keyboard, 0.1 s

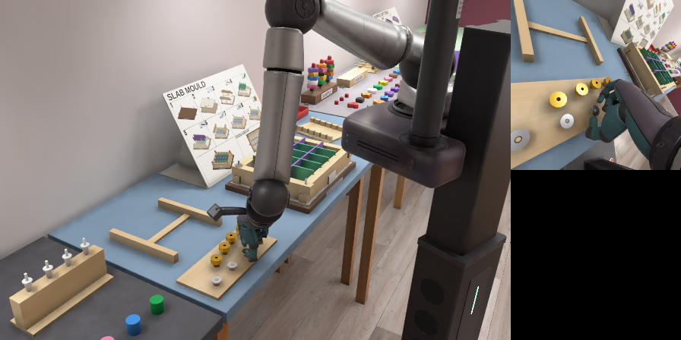R -14 660 926, 0 100 0, -24 0 97, 19, tips 17 23 107, 17 71 107, 6 43 74, -10 40 66, -22 39 59. Base. Camera 1524, 0 44 90, 100 -1 0

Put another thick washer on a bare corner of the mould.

> x4 thumb 1 5 0 index 1 -5 0
